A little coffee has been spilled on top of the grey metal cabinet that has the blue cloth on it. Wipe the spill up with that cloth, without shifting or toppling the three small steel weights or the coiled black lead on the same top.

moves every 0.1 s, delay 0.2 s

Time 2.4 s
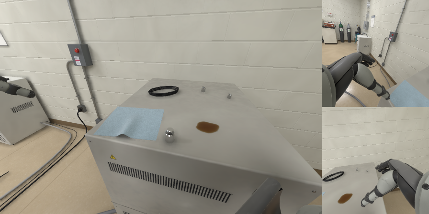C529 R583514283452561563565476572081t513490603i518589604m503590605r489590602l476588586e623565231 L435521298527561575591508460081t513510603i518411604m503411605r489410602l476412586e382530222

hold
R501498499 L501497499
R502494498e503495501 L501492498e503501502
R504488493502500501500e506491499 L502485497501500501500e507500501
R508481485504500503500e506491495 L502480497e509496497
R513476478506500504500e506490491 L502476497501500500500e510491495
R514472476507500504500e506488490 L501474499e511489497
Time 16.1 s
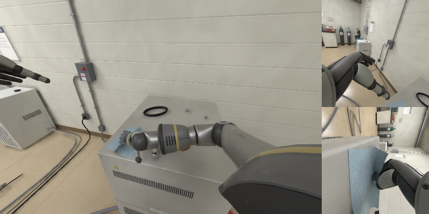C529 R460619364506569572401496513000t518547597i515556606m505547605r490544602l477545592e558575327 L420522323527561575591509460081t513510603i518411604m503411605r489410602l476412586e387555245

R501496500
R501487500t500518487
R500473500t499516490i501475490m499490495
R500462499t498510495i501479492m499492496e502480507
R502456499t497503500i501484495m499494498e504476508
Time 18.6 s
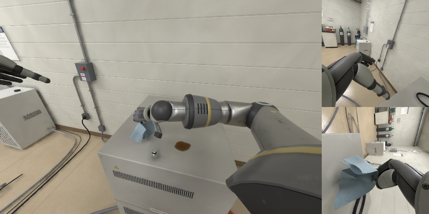C529 R481586363506571570401496513000t519545599i517554606m504546606r490543602l476544592e579555326 L420522323527561575591509460081t513510603i518411604m503411605r489410602l476412586e387555245

hold
hold
hold
hold
hold
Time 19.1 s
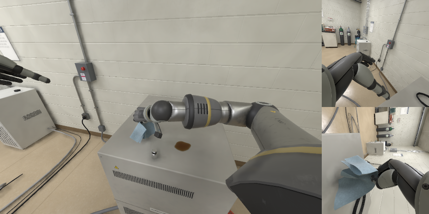C529 R481586363506571570401496513000t519545599i517554606m504546606r490543602l476544592e579555326 L420522323527561575591509460081t513510603i518411604m503411605r489410602l476412586e387555245

hold
hold
hold
hold
hold
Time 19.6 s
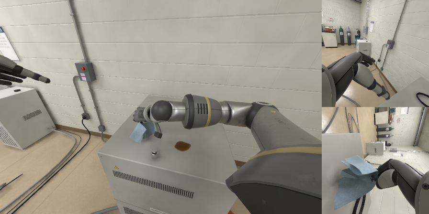C529 R481586363506571570401496513000t519545599i517554606m504546606r490543602l476544592e579555326 L420522323527561575591509460081t513510603i518411604m503411605r489410602l476412586e387555245

hold
hold
hold
hold
hold
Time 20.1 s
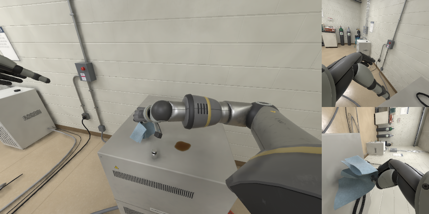C529 R481586363506571570401496513000t519545599i517554606m504546606r490543602l476544592e579555326 L420522323527561575591509460081t513510603i518411604m503411605r489410602l476412586e387555245

hold
hold
hold
hold
hold
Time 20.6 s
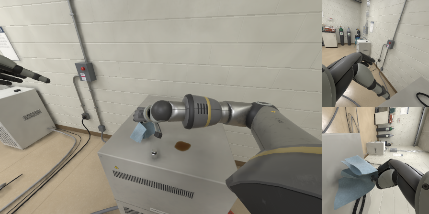C529 R481586363506571570401496513000t519545599i517554606m504546606r490543602l476544592e579555326 L420522323527561575591509460081t513510603i518411604m503411605r489410602l476412586e387555245

hold
hold
hold
hold
hold
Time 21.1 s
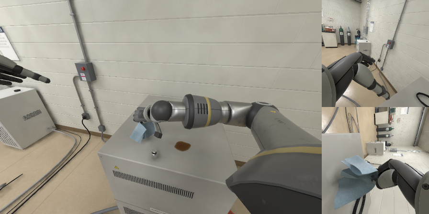C529 R481586363506571570401496513000t519545599i517554606m504546606r490543602l476544592e579555326 L420522323527561575591509460081t513510603i518411604m503411605r489410602l476412586e387555245

hold
hold
hold
hold
hold
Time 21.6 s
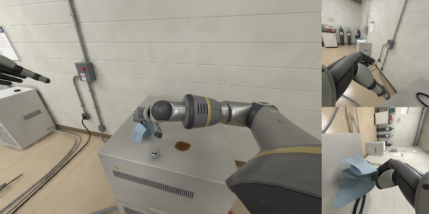C529 R481586363506571570401496513000t519545599i517554606m504546606r490543602l476544592e579555326 L420522323527561575591509460081t513510603i518411604m503411605r489410602l476412586e387555245

hold
hold
hold
hold
hold
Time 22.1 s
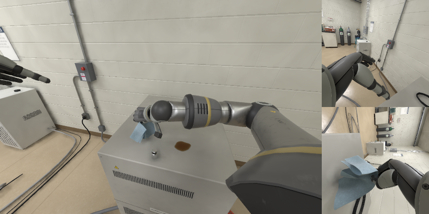C529 R481586363506571570401496513000t519545599i517554606m504546606r490543602l476544592e579555326 L420522323527561575591509460081t513510603i518411604m503411605r489410602l476412586e387555245

hold
hold
hold
hold
hold
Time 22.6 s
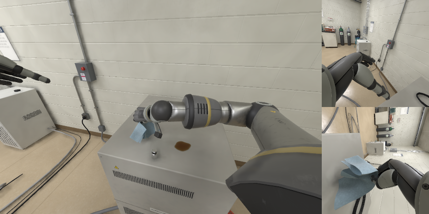C529 R481586363506571570401496513000t519545599i517554606m504546606r490543602l476544592e579555326 L420522323527561575591509460081t513510603i518411604m503411605r489410602l476412586e387555245

hold
hold
hold
hold
hold
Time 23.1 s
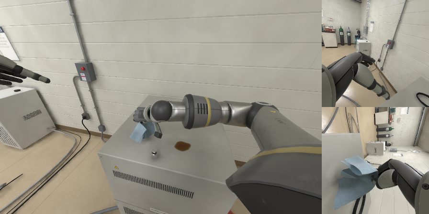C529 R481586363506571570401496513000t519545599i517554606m504546606r490543602l476544592e579555326 L420522323527561575591509460081t513510603i518411604m503411605r489410602l476412586e387555245

hold
hold
hold
hold
hold
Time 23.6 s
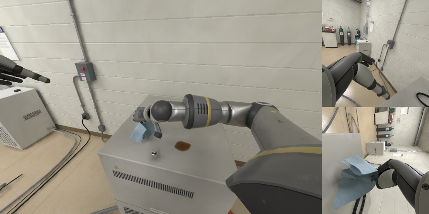C529 R481586363506571570401496513000t519545599i517554606m504546606r490543602l476544592e579555326 L420522323527561575591509460081t513510603i518411604m503411605r489410602l476412586e387555245

hold
hold
hold
hold
R509501500
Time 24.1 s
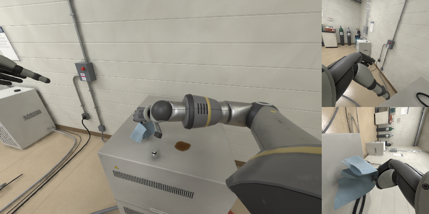C529 R481586363506571570401496513000t519545599i517554606m504546606r490543602l476544592e579555326 L420522323527561575591509460081t513510603i518411604m503411605r489410602l476412586e387555245

R521501500499500500500
R536502499
R547504499498500501500
R552505499
R552506499498500500500
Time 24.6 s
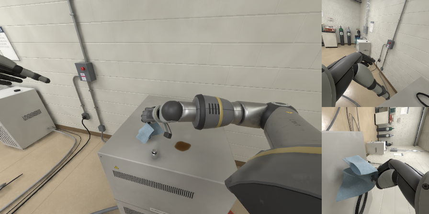C529 R492587363506572569401496513000t519545599i517554606m504546606r490543602l476544592e587553321 L420522323527561575591509460081t513510603i518411604m503411605r489410602l476412586e387555245

R550510499498500500500
R547516499498500500500
R541522498
R535526498499500500500
R529531497
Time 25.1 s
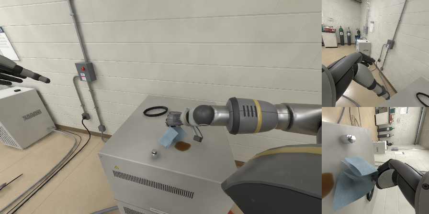C529 R518593363505574567401496513000t519545599i517554606m504546606r490543602l476544592e608545303 L420522323527561575591509460081t513510603i518411604m503411605r489410602l476412586e387555245

R525533498
R523533497
R522531497
R517525498
R512519498
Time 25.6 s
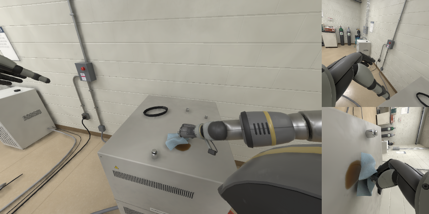C529 R533610361505575566401496512000t519545599i517554606m504546606r490543602l476544592e614541296 L420522323527561575591509460081t513510603i518411604m503411605r489410602l476412586e387555245

R508516499
R507514499t496506498i500484495m500494497
R504508500t496504498i500485495m500495497
hold
Rt496508496i500482494m500494497
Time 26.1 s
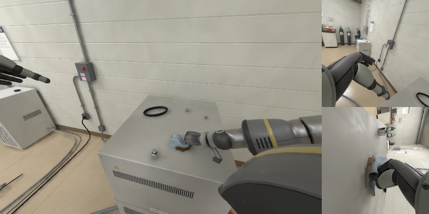C529 R538619360505575566401496512000t519545599i517554606m504546605r490543602l476544592e614542295 L420522323527561575591509460081t513510603i518411604m503411605r489410602l476412586e387555245

Rt497512494i500480493m500493497
R501501500t498515491i500478491m500492496
Rt498518488i500476490m501491495
Rt500521485i501474488m501491494
Rt499515490i502478491m501493496
